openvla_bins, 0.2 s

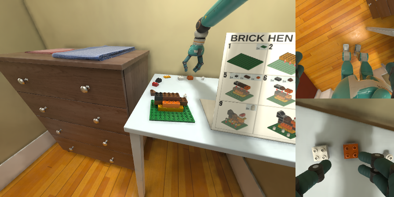R 284 -192 649, -1 77 63, 100 -3 5, 42, tips 0 -30 145, 12 29 146, -12 29 146. L -265 -104 -84, 0 85 53, 70 -38 61, 126, tips 0 75 145, 12 -74 147, -12 -74 147. Base. Head -46 32. Camera 256, 0 -85 -53

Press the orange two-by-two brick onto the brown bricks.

133 135 139 127 123 125 85 128 128 128 128 128 128 128 128 128 128 128 128 128 128 128 255 128 128 128 128 128 128 128 128 128 128 128 128 128 128
